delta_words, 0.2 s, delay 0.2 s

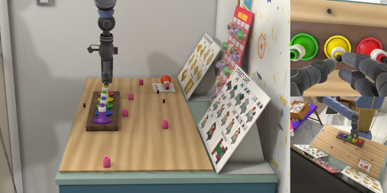R -169 560 1952, -2 100 5, -5 -5 100, 6, tips 0 -16 177, 15 15 178, -15 11 177. Base. Camera 695, 0 31 95, 100 -1 0

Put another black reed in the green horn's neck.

R right 52 up 10 away 41 tipnear 1 ccw 5 tipright 1 open 21t500490500i500510500m500513501 B500500500
